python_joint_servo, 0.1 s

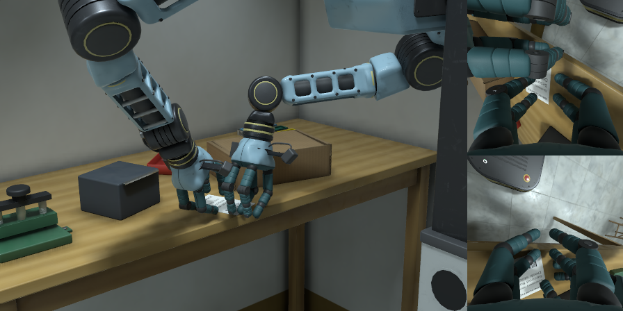R joints 24 -1 -60 69 38 -72 -55, 350 107 820, -12 33 -94, -27 90 35, 12, tips 19 -15 131, 19 14 131, -19 14 131, -19 -16 131. L joints 52 53 -103 94 82 -14 -31, 416 142 832, 26 -56 -79, -34 71 -62, 27, tips 19 22 131, 19 -21 131, -19 -21 131, -19 21 131. Torso joints 843. Base. Camera -599 816 1274, 78 -56 -28, -59 -81 -2
right.servo_j([0.428, -0.019, -1.047, 1.209, 0.660, -1.258, -0.960])
right.gripper.move(0.012)
right.move_thumb(0.019, -0.015, 0.131)
right.move_index(0.019, 0.014, 0.131)
right.move_middle(-0.019, 0.014, 0.131)
right.move_ring(-0.019, -0.016, 0.131)
left.servo_j([0.902, 0.924, -1.800, 1.641, 1.424, -0.252, -0.537])
left.gripper.move(0.027)
left.move_thumb(0.019, 0.022, 0.131)
left.move_index(0.019, -0.021, 0.131)
left.move_middle(-0.019, -0.021, 0.131)
left.move_ring(-0.019, 0.021, 0.131)
torso.move(0.843)
base.move(0.000, 0.000, 0.000)

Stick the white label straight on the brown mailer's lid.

right.servo_j([0.427, -0.011, -1.027, 1.206, 0.695, -1.243, -0.994])
right.gripper.move(0.013)
right.move_middle(-0.019, 0.015, 0.131)
right.move_ring(-0.019, -0.015, 0.131)
left.servo_j([0.903, 0.923, -1.800, 1.638, 1.431, -0.252, -0.544])
left.move_thumb(0.019, 0.021, 0.131)
left.move_index(0.019, -0.022, 0.131)
left.move_middle(-0.019, -0.020, 0.131)
